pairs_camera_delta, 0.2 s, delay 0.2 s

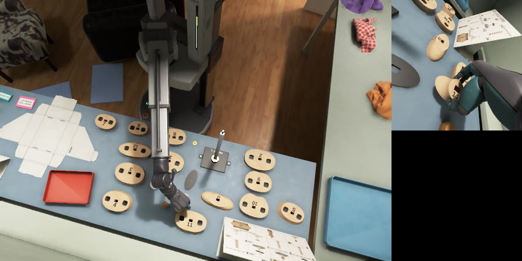R -73 365 1325, -10 47 88, 84 51 -18, 48, tips 14 15 122, 23 78 123, 5 77 123, -8 29 64, -17 31 57. Base. Camera 2178, 0 -34 -94

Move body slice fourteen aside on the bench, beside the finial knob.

position x=-25 y=+18 z=-5 rotation rx=-0.4 ry=+6.2 rz=+16.7 grip=-15 thumb thumb_x=+5 thumb_y=+45 thumb_z=-18 index index_x=-2 index_y=-27 index_z=-6 middle middle_x=+0 middle_y=-25 middle_z=-8 ring ring_x=+0 ring_y=+0 ring_z=-1 little little_x=+1 little_y=+0 little_z=+1 | base forward=+0 left=+0 turn_left=+0.0
